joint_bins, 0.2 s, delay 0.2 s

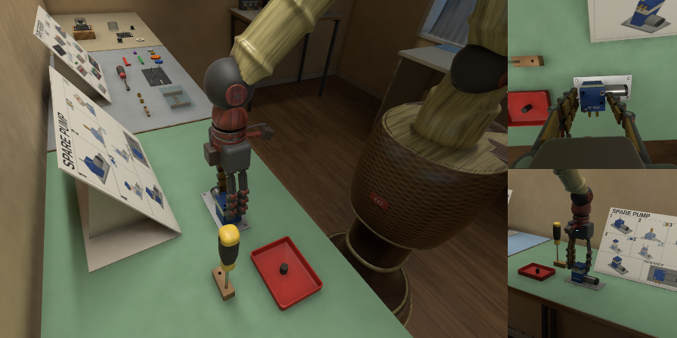R joints 12 23 37 77 -1 43 -8, 635 -132 70, -1 -1 -100, -6 -100 1, 62. Torso joints 257. Camera 835 240 533, -44 -62 -66, -85 53 6

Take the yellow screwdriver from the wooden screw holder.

128 125 126 129 128 133 128 112 128
